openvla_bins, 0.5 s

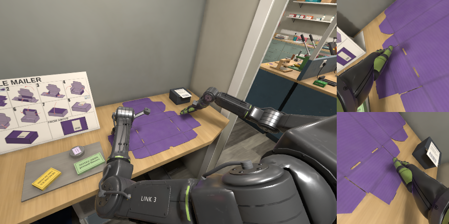R 149 54 966, 3 89 45, -63 -33 71, 29, tips 56 104 74, 26 141 101, 4 155 100, -17 145 98, -40 122 87. L -196 142 781, 9 88 47, 56 35 -75, 29, tips 56 -104 75, 27 -141 101, 4 -155 100, -18 -145 97, -40 -120 89. Base. Camera 1454, 10 -81 -58

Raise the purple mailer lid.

156 148 102 129 125 127 73 128 128 128 128 129 127 128 126 129 128 128 128 128 128 128 161 150 101 128 125 126 74 128 128 128 128 128 128 128 129 129 128 128 128 128 128 128 128 128 128
